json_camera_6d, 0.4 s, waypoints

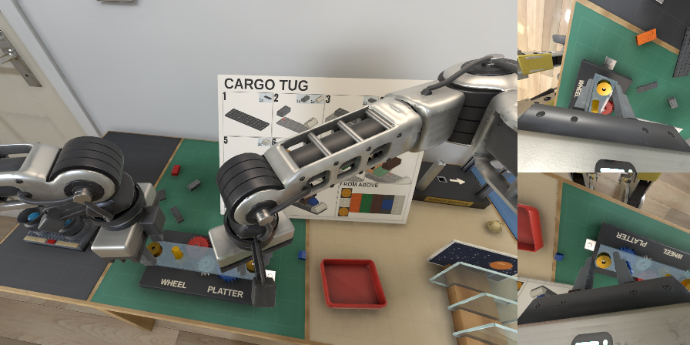R -10 158 400, 0 68 74, -92 29 -27, 34. L -194 138 418, 0 67 74, -2 -74 67, 34. Base. Camera 1262, 0 -68 -74
{"right": {"position": [-0.010, 0.158, 0.400], "rotation": [0.397, 0.677, -0.619, -0.918, 0.292, -0.269], "gripper": 0.034}, "left": {"position": [-0.194, 0.138, 0.418], "rotation": [-1.000, 0.013, -0.012, -0.018, -0.738, 0.675], "gripper": 0.034}, "base": [0.000, 0.000, 0.000]}

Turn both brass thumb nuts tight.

{"right": {"position": [-0.010, 0.158, 0.400], "rotation": [0.339, 0.694, -0.635, -0.941, 0.249, -0.230], "gripper": 0.034}, "left": {"position": [-0.194, 0.138, 0.418], "rotation": [-0.999, -0.033, 0.030, 0.045, -0.737, 0.675], "gripper": 0.034}, "base": [0.000, 0.000, 0.000]}
